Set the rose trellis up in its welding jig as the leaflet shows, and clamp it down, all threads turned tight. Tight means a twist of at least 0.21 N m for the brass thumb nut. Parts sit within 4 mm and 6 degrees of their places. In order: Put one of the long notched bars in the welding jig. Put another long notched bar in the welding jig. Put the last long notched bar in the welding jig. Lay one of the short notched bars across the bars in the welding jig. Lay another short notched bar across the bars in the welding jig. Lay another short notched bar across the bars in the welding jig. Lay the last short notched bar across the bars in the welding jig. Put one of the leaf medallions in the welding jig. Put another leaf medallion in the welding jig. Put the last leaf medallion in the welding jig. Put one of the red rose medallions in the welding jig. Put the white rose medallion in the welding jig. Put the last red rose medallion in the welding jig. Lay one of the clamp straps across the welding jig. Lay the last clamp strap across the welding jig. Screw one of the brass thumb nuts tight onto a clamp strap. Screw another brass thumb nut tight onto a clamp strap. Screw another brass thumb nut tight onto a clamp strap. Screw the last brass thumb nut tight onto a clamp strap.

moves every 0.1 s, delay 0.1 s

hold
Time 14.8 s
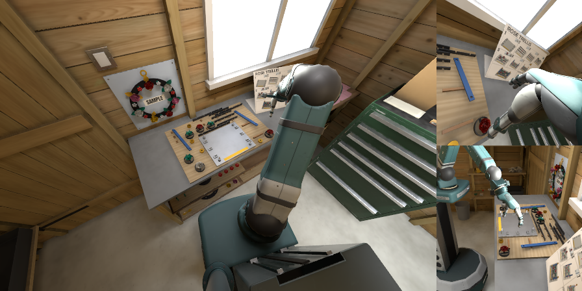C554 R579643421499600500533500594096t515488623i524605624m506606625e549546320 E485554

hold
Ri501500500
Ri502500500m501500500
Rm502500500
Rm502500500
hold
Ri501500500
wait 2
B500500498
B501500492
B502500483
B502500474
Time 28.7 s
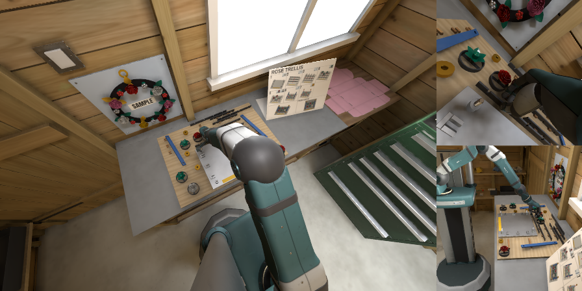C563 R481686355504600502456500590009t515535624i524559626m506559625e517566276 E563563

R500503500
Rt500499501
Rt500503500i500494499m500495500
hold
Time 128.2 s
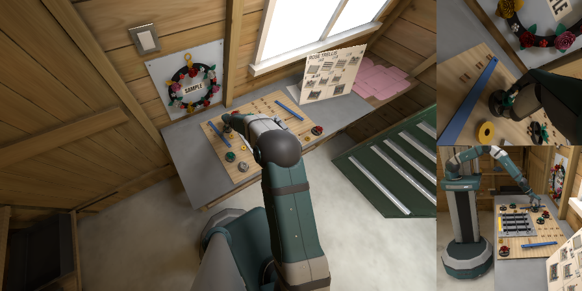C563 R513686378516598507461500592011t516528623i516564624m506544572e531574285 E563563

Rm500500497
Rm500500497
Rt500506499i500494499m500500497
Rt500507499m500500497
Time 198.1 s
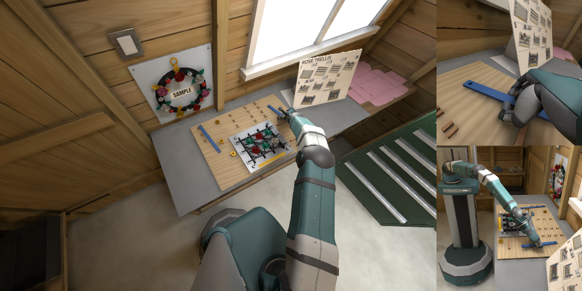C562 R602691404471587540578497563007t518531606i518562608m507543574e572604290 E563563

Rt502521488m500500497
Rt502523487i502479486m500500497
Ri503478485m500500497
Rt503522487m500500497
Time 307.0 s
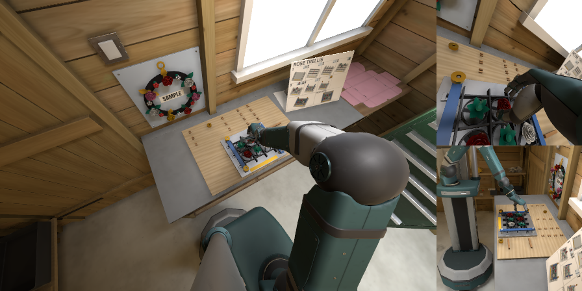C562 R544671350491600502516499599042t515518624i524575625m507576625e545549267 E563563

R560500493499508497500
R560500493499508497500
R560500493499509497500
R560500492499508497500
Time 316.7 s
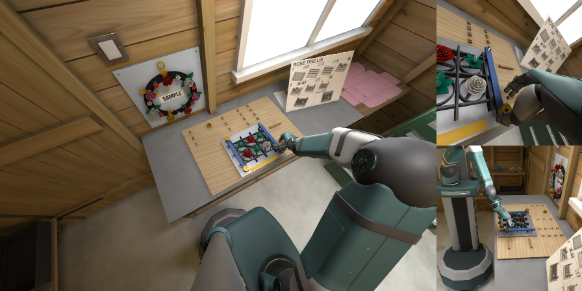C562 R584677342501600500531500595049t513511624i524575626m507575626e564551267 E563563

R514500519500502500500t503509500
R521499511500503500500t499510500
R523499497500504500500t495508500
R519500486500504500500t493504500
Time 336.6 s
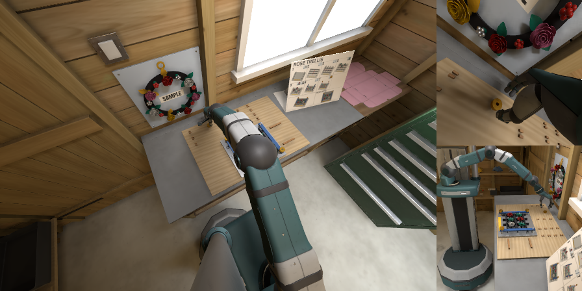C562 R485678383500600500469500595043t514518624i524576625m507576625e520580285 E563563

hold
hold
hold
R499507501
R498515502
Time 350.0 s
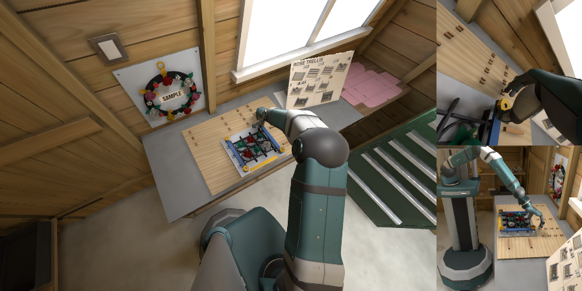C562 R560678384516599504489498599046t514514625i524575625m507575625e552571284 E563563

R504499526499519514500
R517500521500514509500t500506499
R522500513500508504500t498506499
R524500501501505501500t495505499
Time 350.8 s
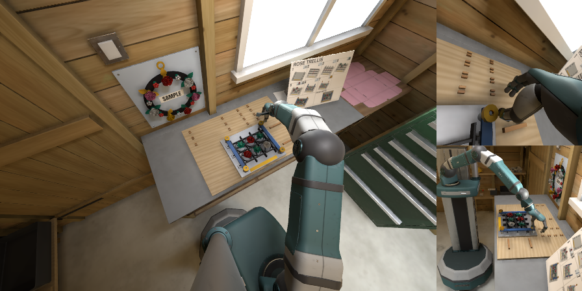C563 R569678388501600500515500599037t513523623i524575625m507575625e556577287 E563563

R481500487499497500500t503495501
R477500498499496500500t506495501
R478500510500497500500
R487500520t507503500
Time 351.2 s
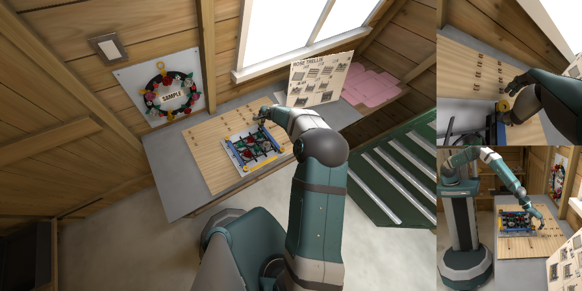C562 R562678385501600500511500599047t513514625i524575625m507575625e554572285 E563563

R499500524
R510500520500501500500t501505499
R518500513500502500500t498504499
R523500500500503500500t496503500
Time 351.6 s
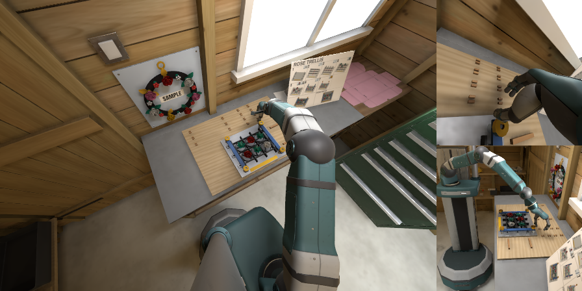C563 R562678393500600500511500599043t521517624i524575625m507575625e553579288 E563563

R521500489500503500500t495502500
R512500480501502500500t496499500
R501500476t497496500
R489501479500499500500t499494501
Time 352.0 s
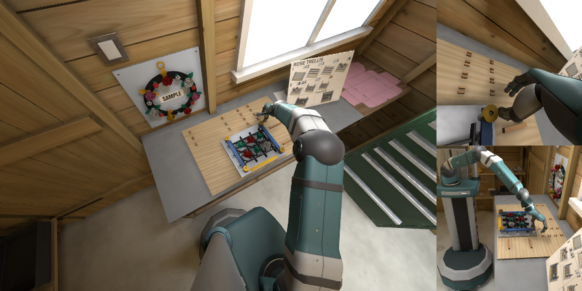C563 R569678388500600500515500599036t514524623i524575625m507575625e556577287 E563563

R480501486499497500500t501492501
R476500499499496500500t504493501
R477500511500497500500t506497501
R484500522500498500500t506502501
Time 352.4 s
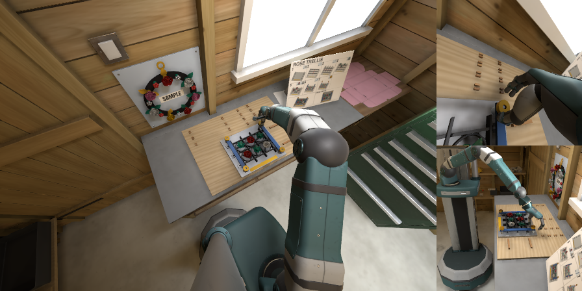C562 R562678385501600500511500599048t512512624i524575625m507575625e554573285 E563563

R493500527500499500500t504506500
R509500525500501500500t502506500
R522500516500503500500t499504499
R530499500501504500500
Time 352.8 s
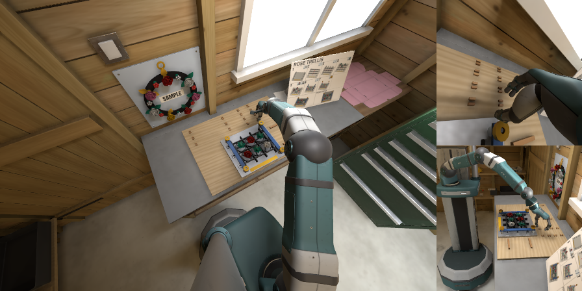C563 R562678394500600499511501599043t517517625i524575625m507575625e553581289 E563563

R528499486501505500500t498501500
R516499474
R502500470501498498500
R484500475502482487500
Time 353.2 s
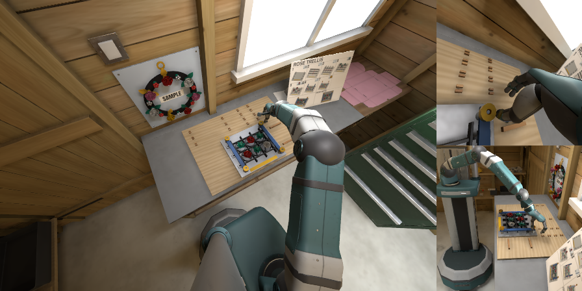C562 R570678388500600500516500599042t515518625i524575625m507575625e557578287 E563563

R473501483503468478500
R479501492502475482500
R492501497501490492500
R500500500500498499500
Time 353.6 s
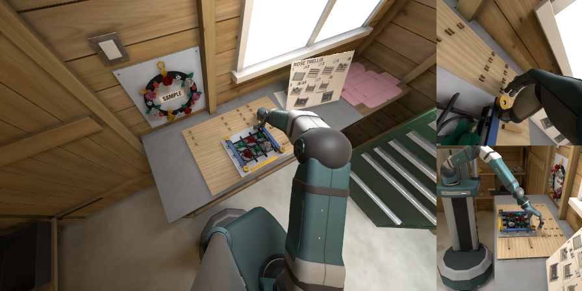C562 R564678382522597507484496599042t515518625i524575625m507575625e553570284 E563563

hold
hold
hold
R489499508497506507500
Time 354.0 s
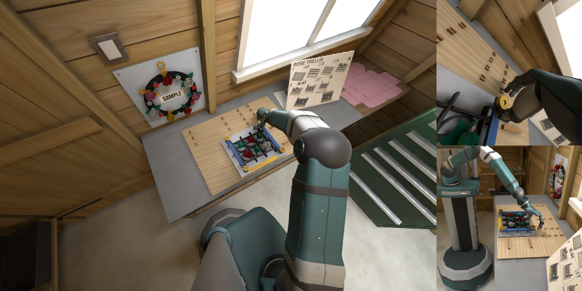C562 R564678382522597507483496599042t515518625i524575625m507575625e553570284 E563563

R480498516495513513500
R488499524496518516500
R504499526499519514500t501506499
R518500521500515509500t499505499
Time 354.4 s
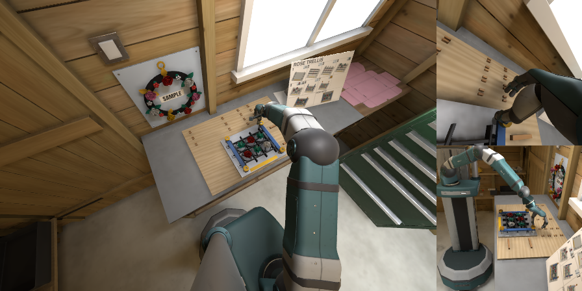C562 R559678389506600500502500600045t517516625i524575625m507575625e552575286 E563563

R522500513501508504500t497504499
R523500501501504500500t494504499
R520500489500503500500t496502500
R512499480500502500500t498500500
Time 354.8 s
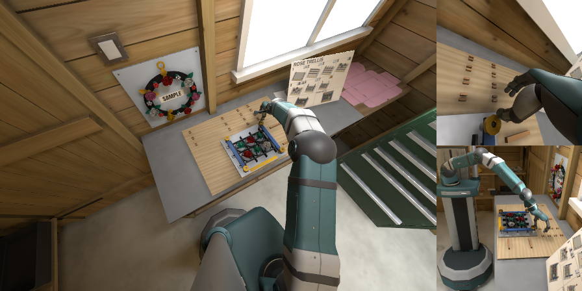C563 R567678392500600500514500599039t515521624i524575625m507575625e555581288 E563563

R501500476501498498500t499498500
R487501478502482487500t501496500
R479502481503469478500t502494501
R483501489503475482500t504495501
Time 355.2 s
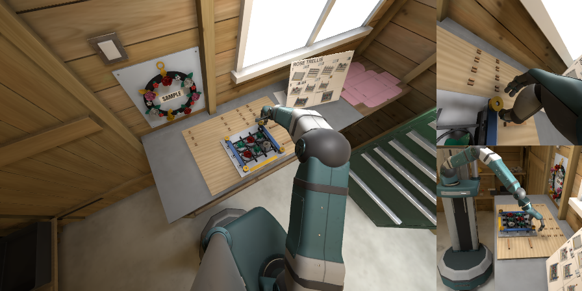C562 R566678384511599503499497600040t512520623i524575625m507575625e555573285 E563563

R493500496502489492500t503497501
Rt501500500
hold
hold
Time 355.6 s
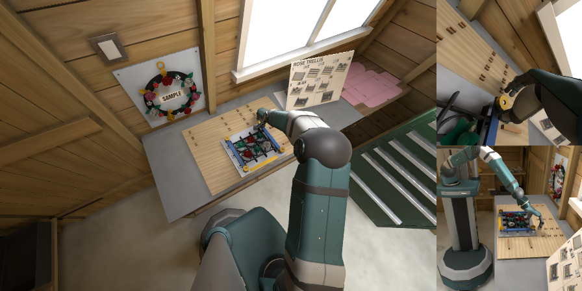C562 R564678382522597508483496598043t515517624i524575625m507575625e553570284 E563563

R496502496502484487500t500504500i500497500m500497500
R493503493503472476500t500508499i500496499
R493502494503477480500t500504500i500496500m500496500
Rt500504500i500496500m500496500
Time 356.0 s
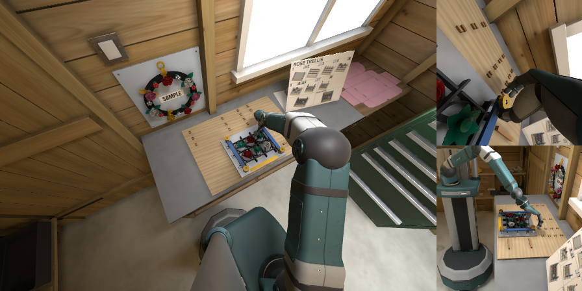C562 R562679381539590518459499591035t515522624i524572625m507573625e551569283 E563563

Rt500498501m500496501
R501500500499501501500i500496500m500496500
R500500500i500496500m500495500
Ri500496500m500495500
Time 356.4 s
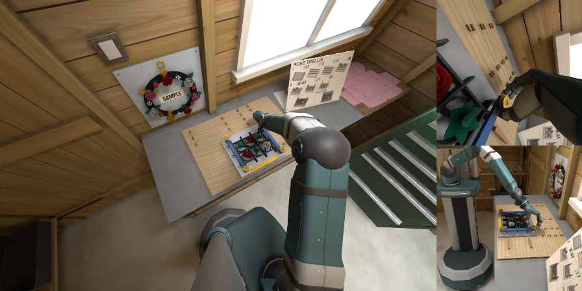C562 R562679381541589519457500590032t515522625i524569625m507569625e551569283 E563563

R500500500500501501500i500496500m500495500
R501500500499503502500i500496500m500495500
R502500501497510509500i500496500m500495500
R503500502494519516500i500496500m500500499
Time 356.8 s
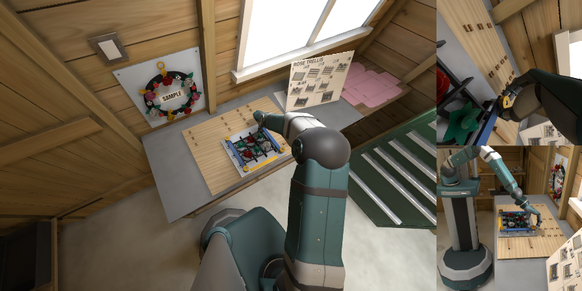C562 R562679381539591517459500591027t515521625i524564625m507564626e551569283 E563563

R504499502494524520500t501513498i499496499m499494498
R504499501496526520500t502528492i498490496m499488494
R504499501498526520500t504539484i497483493m499481491
R504499500500526519500t504539483i497482492m499480490
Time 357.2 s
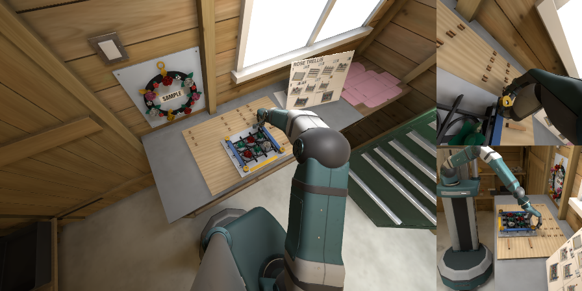C562 R563679381515599501492500600021t515526624i524562625m506563625e553571284 E563563

R504499500502526518500t505539483i497481492m499479490
R504499499503526518500
R504499499505526518500
R503500498506524517500
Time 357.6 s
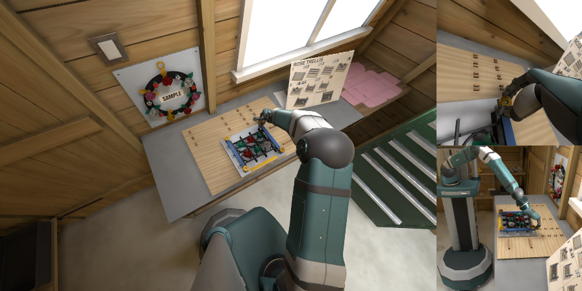C563 R563679381489599504529500596021t514526624i524561625m510562625e554571284 E563563

R501500498505515511500
hold
hold
R500500499500500500500t509540482
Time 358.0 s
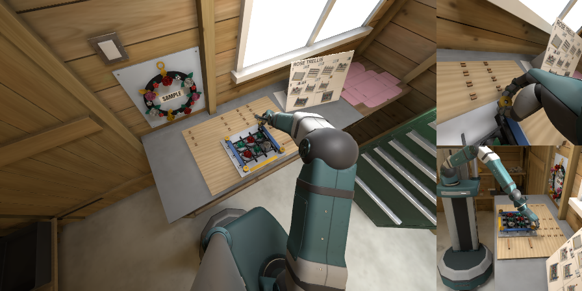C562 R563679381477597512546500589021t513526624i524560625m510563625e555570283 E563563

Rt507531489i497486495m495482492
R499500499500499499500t502511497i499495498m498494498
R499500500499498499500t498499500i500501500m501501500
R499500500499497498500t498497500i500503500m502503500
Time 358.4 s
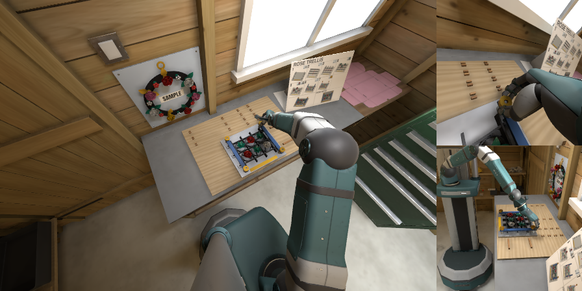C562 R564679381478597512545500589022t515525624i524562625m508563625e555570283 E563563

R498500500498493495500t498495500i500504500m502505500
R495499501495478484500t500497500i499507500m500507500
R493499502493461472500t501499500i499507500m499506500
R493500501497453465500t502502500i499504500m497503500
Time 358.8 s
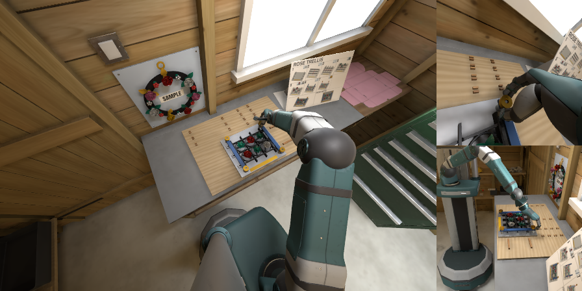C562 R563679381492600503525499597032t513521624i524567625m510569625e555570284 E563563

R493501499501454466500t502508500i500496500m497495500
R495500498502470477500i500496500m498495500
Rt501503500i500496500m499495500
R500499500500499499500t500500499i500496500m499495500
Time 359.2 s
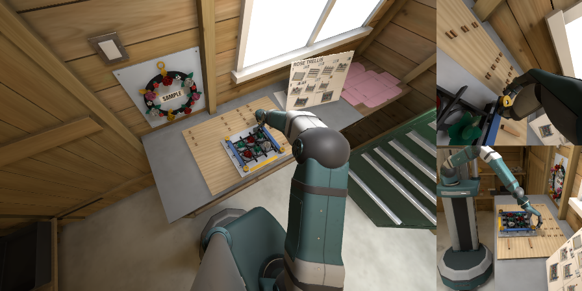C562 R563679381529595508473500596026t515525625i524566625m507567625e552570284 E563563

Ri500496500m500495500
R500499500500501501500i500496500m500499500
R500500500500501501500t500502500i500501500m500499500
Rt501517496i499494498m499493497
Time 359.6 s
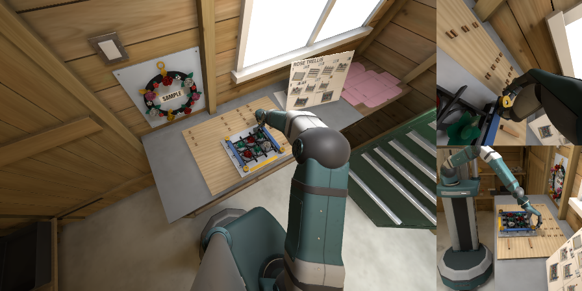C563 R562679381528596508473500596025t515523624i524563625m507564626e552570284 E563563

R500500500499502502500t503531490i498487495m499486493
R501500500499507506500
R502499501498513510500t503530489i498487495m500486493
R502499501498516512500t504531488i498486495m500485494
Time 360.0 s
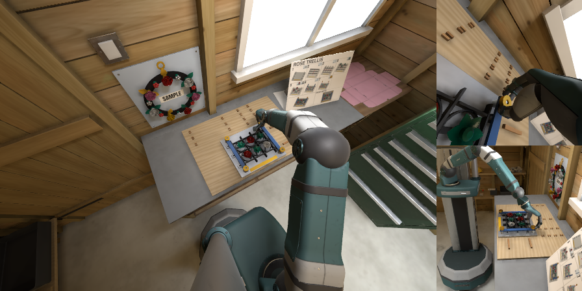C562 R562679381524597505480500598021t515526624i524562625m506563625e552570284 E563563

R503499501499516512500
R503499501500516512500t506535486i497485495m498483493
R502499501500517512500t507538483i496483493m498481491
R502499501501517512500
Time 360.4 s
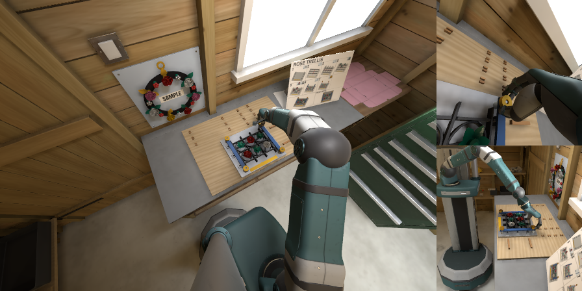C562 R563679381507600500503500600020t514527624i524562625m506563625e553571284 E563563

R503499500502517512500m500482491
R503499500503517511500t507538483
R502500500503515511500
R501500500502510507500
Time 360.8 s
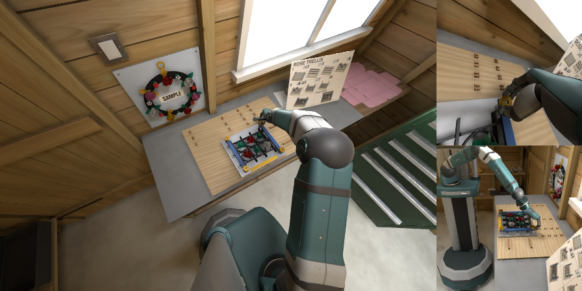C562 R563679381491600503527500596020t514527624i523561625m507562624e554571284 E563563

hold
R500500500
hold
Rt506530489i498487495m499487494
R500499500500499500500t502511498i499495499m499495499
R500500500499498499500t500499500i500501500m500501500
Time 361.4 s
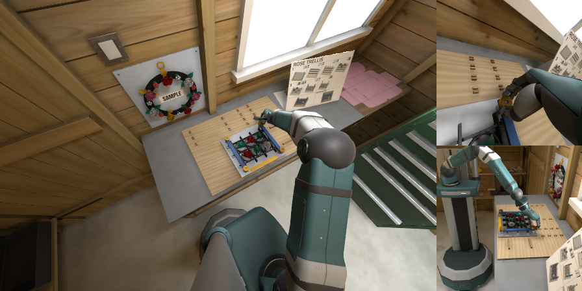C562 R563679381487599505532500595020t513527624i523562625m507563624e555570284 E563563

R499500500499497498500t500497500i500503500m500503500
R499500500499494496500t500496500i500505500m501505500
R497500500498482487500t501497500i500506500m500506500
R495500500497469478500t502499500i500505500
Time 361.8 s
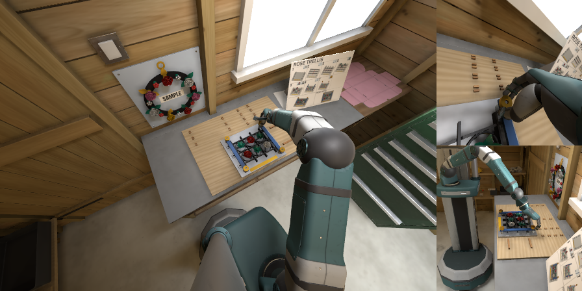C562 R563679381490599503527500596027t513523624i524565625m507566624e555570284 E563563

R494500499499462472500t502501500m499502501
R494500499502464473500t501507500i500496500m500496501
R497500498502477482500i500496500
R499500499t500501500m500495500
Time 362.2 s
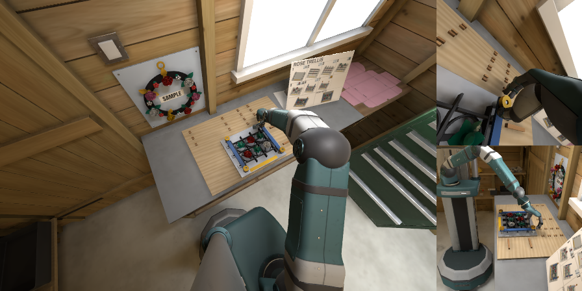C562 R563679381524597505480500598031t515523624i524569625m506569625e552570284 E563563

Rt500499500i500496500m500494500
R500500501500501501500m500494500
Ri500496501m500499500
R500500500500501501500t500502500i500500501m500498499
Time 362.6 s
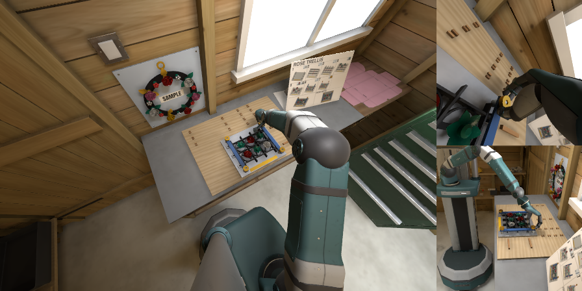C563 R563679381529595508473500596025t515523625i524564625m507564626e552570284 E563563

R500500499500501501500t501518496i499494498m499492496
R500500499500502502500t503531489i498487494m499485493
R501500500499507505500t503531489i498487494m499485493
R502499501498512510500i498486495m499484493
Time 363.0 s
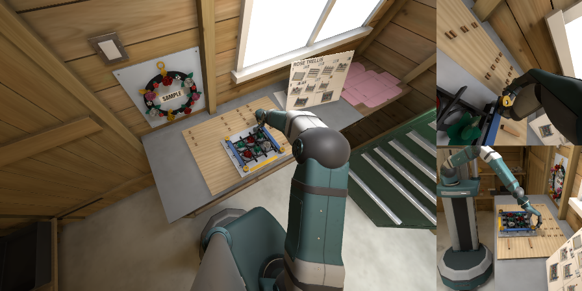C562 R562679381527596507475500597022t515526624i524562625m506563625e552570284 E563563

R502499502498516512500
R503499501499517512500t505533487i497485495m499482492
R503499501500517512500t507537485i497484494m499480491
R503499500500517512500t509540482i496482493m499479490
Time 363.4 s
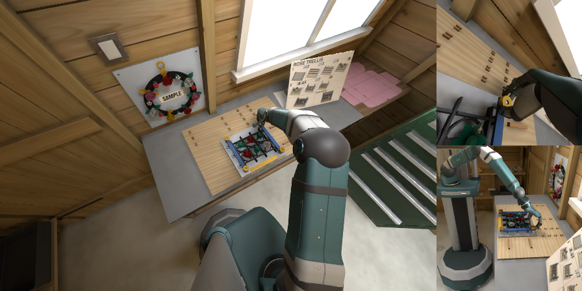C562 R562679381513599501494500600020t512526624i524561625m506563625e553571284 E563563

R503499500501517512500
R503499500502517512500
R503499500502516511500i497482492
R503500499502515511500
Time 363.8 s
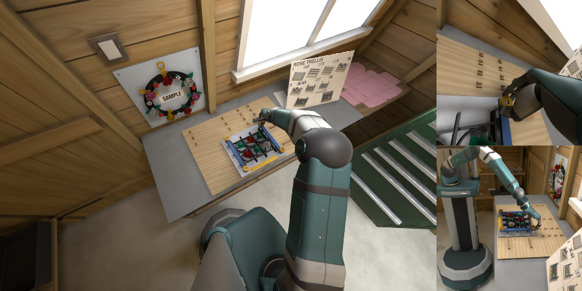C562 R563679381496600501518500598020t512527624i523561625m504562625e554571284 E563563

R502500499502510507500
hold
hold
Rt508530489i497486494m501483493
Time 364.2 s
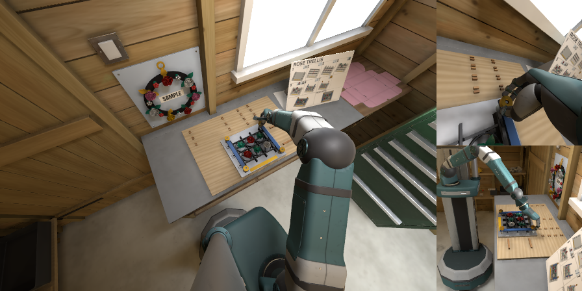C562 R563679381487599505532500595019t511527624i524561625m504562625e555570284 E563563

R501500500500499499500t503511497i499495498m501494498
R500500500499497498500t500499500i500501500m500501500
R500500500499494496500t500497500i500503500m500503500
R498500500498482487500t500496500i500505500m499505500
R496500500497469478500t502496500i500508500m501507500
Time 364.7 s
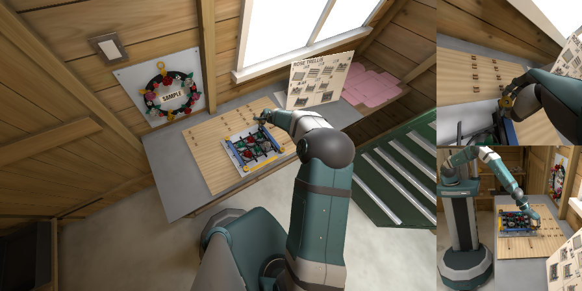C562 R563679381490599503527500596024t511524624i524563625m504564625e555570284 E563563

R494500499499463473500t503498500i499507500m502505500
R494500499502464473500t504507500i499496500m503496500
R497500499502477482500t502507500i500496500m502495500
R499500499m501495500
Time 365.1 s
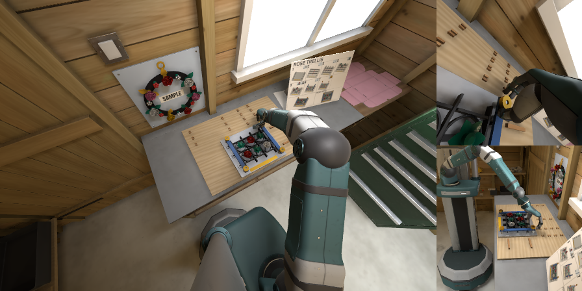C562 R563679381523597505480499598031t514522624i524569625m505569625e552570284 E563563

Rt500499500i500495500m500495500
R499500501500501501500t500499500i499500500m500497500
Rt501516496i499494498m500493497
R500500500500501501500t503533489i498488496m500488494
